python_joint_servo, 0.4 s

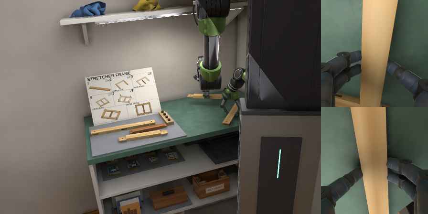R joints -39 15 76 22 -62 139, 464 130 19, -2 -7 -100, -27 -96 8, 32, tips 0 -24 144, 12 25 146, -12 25 146. L joints 7 19 79 9 -63 165, 632 277 72, -8 1 -100, 99 -11 -8, 32, tips 0 24 144, 12 -25 146, -12 -25 146. Torso joints 746. Base. Camera -980 188 662, 90 22 -38, 21 -97 -9
right.servo_j([-0.681, 0.256, 1.320, 0.392, -1.080, 2.424])
right.gripper.move(0.032)
right.move_thumb(0.000, -0.024, 0.144)
right.move_index(0.012, 0.025, 0.146)
right.move_middle(-0.012, 0.025, 0.146)
left.servo_j([0.122, 0.328, 1.372, 0.150, -1.097, 2.879])
left.gripper.move(0.032)
left.move_thumb(0.000, 0.024, 0.144)
left.move_index(0.012, -0.025, 0.146)
left.move_middle(-0.012, -0.025, 0.146)
torso.move(0.746)
base.move(0.000, 0.000, 0.000)

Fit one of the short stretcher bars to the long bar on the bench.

right.servo_j([-0.683, 0.255, 1.317, 0.391, -1.077, 2.424])
right.gripper.move(0.017)
right.move_thumb(0.000, -0.004, 0.138)
right.move_index(0.012, 0.006, 0.139)
right.move_middle(-0.012, 0.007, 0.140)
left.servo_j([0.027, 0.560, 0.907, 0.226, -0.873, 2.747])
left.gripper.move(0.017)
left.move_thumb(0.000, 0.003, 0.137)
left.move_index(0.012, -0.008, 0.141)
left.move_middle(-0.012, -0.008, 0.141)
